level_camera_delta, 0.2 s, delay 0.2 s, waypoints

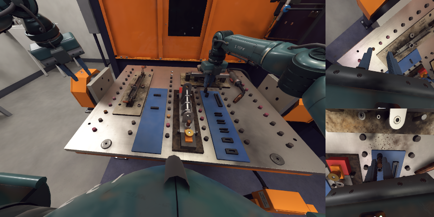R 242 322 507, 1 100 1, 99 -1 16, 14. L -303 195 375, 3 96 27, 81 -18 56, 38. Base. Head 5 45. Camera 382, 0 71 71, 100 0 0

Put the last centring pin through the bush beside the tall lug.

R500490500499499500486 L501499500500500500500 B500500500 E499500
